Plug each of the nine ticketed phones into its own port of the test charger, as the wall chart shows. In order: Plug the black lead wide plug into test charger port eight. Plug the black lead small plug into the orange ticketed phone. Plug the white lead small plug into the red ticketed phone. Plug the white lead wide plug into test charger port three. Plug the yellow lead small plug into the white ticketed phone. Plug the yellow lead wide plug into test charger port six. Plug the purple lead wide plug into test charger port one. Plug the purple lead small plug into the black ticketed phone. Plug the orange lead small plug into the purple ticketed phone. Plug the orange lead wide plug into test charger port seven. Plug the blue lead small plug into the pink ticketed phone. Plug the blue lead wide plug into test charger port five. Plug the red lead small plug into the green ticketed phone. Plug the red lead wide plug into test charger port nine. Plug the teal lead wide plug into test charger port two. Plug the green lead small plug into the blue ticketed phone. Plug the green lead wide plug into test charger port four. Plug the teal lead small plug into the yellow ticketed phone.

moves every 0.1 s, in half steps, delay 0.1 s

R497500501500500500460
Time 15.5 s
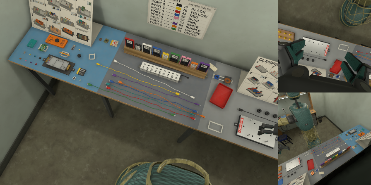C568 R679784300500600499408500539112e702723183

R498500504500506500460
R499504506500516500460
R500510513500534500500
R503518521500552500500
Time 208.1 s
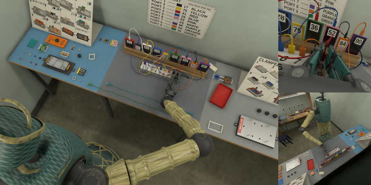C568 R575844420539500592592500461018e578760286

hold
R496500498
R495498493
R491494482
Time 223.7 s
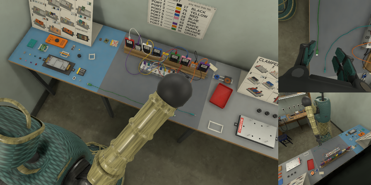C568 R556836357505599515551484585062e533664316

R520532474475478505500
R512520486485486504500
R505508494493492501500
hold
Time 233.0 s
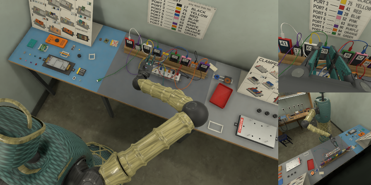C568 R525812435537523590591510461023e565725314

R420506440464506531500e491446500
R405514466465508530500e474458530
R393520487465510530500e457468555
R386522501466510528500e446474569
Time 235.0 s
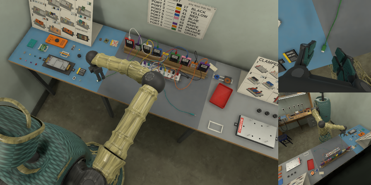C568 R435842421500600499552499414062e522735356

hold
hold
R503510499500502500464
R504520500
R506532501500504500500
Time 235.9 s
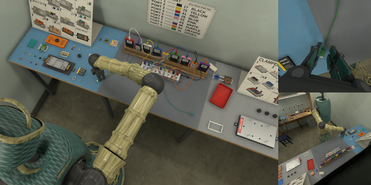C568 R437853421500600499548499412026e521740356

R501528503
R500520500
R499512497
R498504499
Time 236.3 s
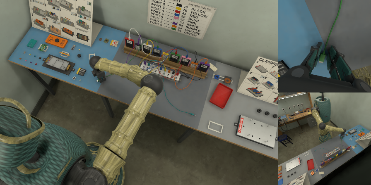C568 R437858422500600500548499412026e520744357

hold
hold
R498504499502500501474
hold
hold
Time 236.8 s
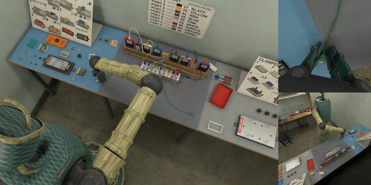C568 R437858421500600500548500412022e520744357

hold
hold
hold
R497496501
R500486500e506496496
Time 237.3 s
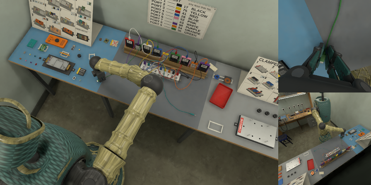C568 R437858421500600500548500412015e520744357

R504464500505498498500e513478496
R511442501509496496500
R520420501515492492500
R526408502521488488500
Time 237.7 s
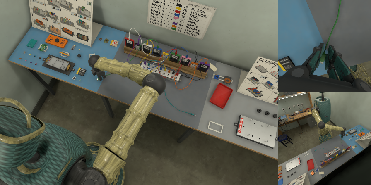C568 R438851422502600504549503413015e523739355

R529402501527488487500
R530400502528488485500
R536404500526486484500
R544414497526486484500e528428462
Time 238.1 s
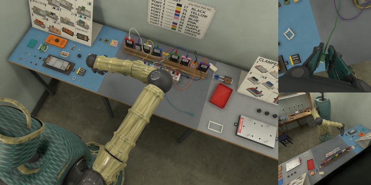C568 R445826422511596527559515421015e528719350

R558436491527488482500e538444456
R576456487527488482500
R592474481527488482500
R601486477525488481500
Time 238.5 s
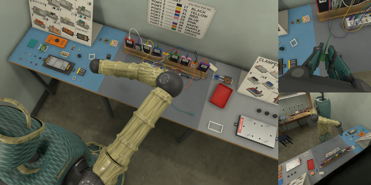C568 R460813420519586547569523431015e536705340

R604490476526490479500
R605490474526490479500
R605490474526490479500
R604490476525492477500
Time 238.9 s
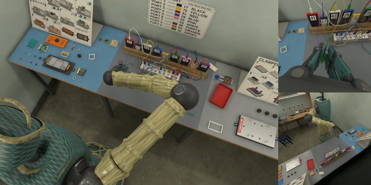C568 R483811415526572565578524443015e550703326

R604494480525494477500
R601500486525494477500e553524435
R595514503525492477500e538536454
R587528523526494475500e530552475
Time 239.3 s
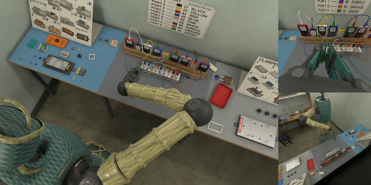C568 R506810411532553579585520452015e563706310

R581544543527494473500e515568501
R576554554527494473500e504576518
R573556561529496474500e502582523
R570554562529496472500e494582530
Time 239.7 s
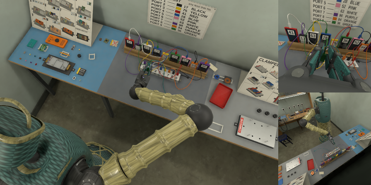C568 R524820421536529589591512459015e567719309

R561550562527498473500
R549546558523500476500
R532542543518500482500
R516538526513500488500
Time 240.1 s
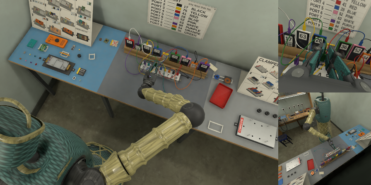C568 R536830433537505593593502463015e564736316

R507528513
R500518504
R499506502
hold
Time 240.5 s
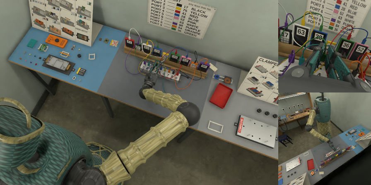C568 R538836436537500593593500463015e562744319

hold
hold
R502506501
R504512502
R502516501
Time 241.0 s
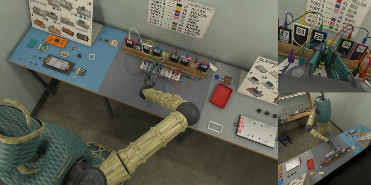C568 R538836436537500593593500463015e562745320

R503516499
R502514496
R499510497
R498506499
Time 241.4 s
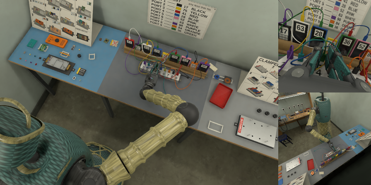C568 R539840436538500593593500462015e561747320

R497504501
R500502500
hold
R497502501
hold
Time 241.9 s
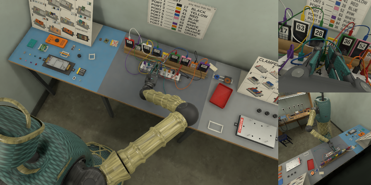C568 R539840436537500593593500463015e561748320

R500504500
R501506498
R498510499
R497512501
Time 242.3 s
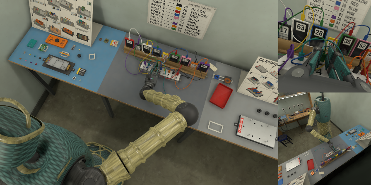C568 R538840436538500593593500462015e561748320

R497512501
R501514498
R499518502497500501500
R497520501
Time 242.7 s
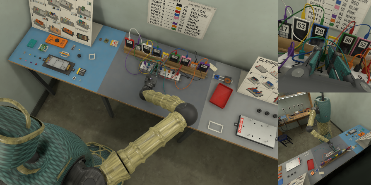C568 R538842436538499593593500462015e561750320

R500524500
R500524500495498502500
R500520500
hold
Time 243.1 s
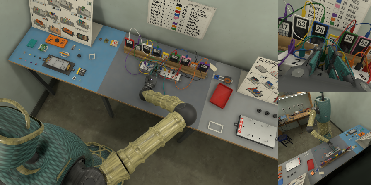C568 R538844436537500593593500463015e560751321

R500510500497500501500
R500506500499500502500
R500504500
hold
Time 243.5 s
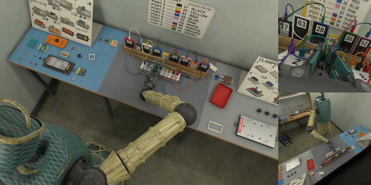C568 R538844436537499593593500463015e560751321

hold
R500504500498500499510
R500504500498500499506e497494505
hold
